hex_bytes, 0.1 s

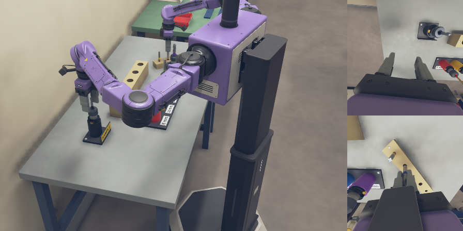R -16 1024 2005, 0 100 0, 2 0 100, 13. L -298 853 1213, 0 100 0, 36 0 93, 55. Base. Camera 1125, 1 60 80, 100 -1 0

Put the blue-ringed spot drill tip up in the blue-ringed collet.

8127946E780180D72FFFF8008008008008008006B3800800800
